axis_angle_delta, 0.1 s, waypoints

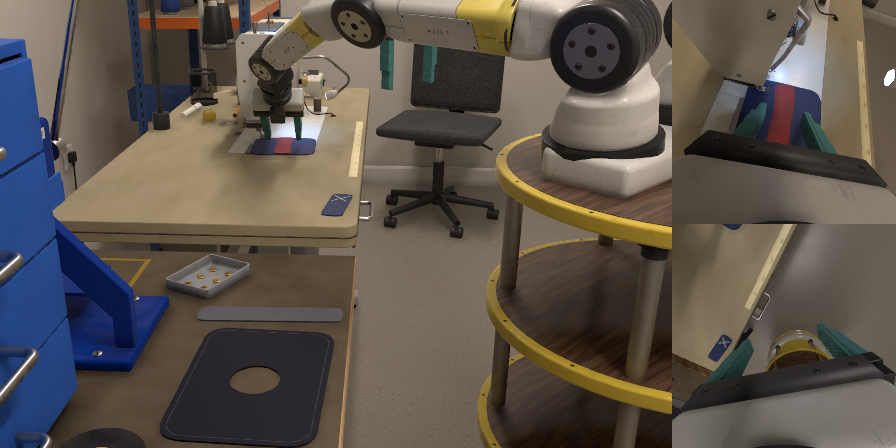R 593 -1 954, 0 0 -100, 0 -100 0, 110. L 918 71 793, 47 -46 -76, -69 -72 1, 60. Camera -452 1124 1224, 70 -62 -36, -66 -75 0

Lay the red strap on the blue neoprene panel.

right position: 0.0 0.1 0.0; rotation: 0.29 -0.96 0.03 0.1
left position: -1.5 1.7 2.7; rotation: 0.31 0.78 0.55 0.3
